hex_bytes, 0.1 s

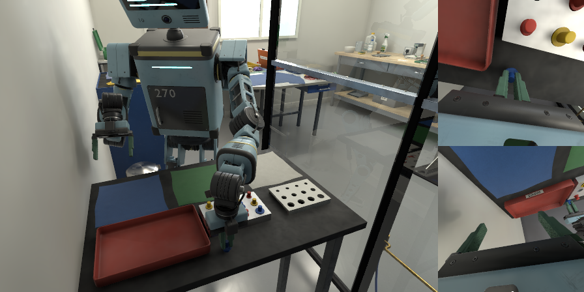R -387 436 808, 11 75 -66, 98 1 17, 110. L 13 600 549, 0 100 1, 94 0 35, 12. Base. Camera 629, -1 45 89, 100 2 0

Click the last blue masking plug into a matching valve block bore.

80080080080080080000080480377581A7FC800EC2800800800
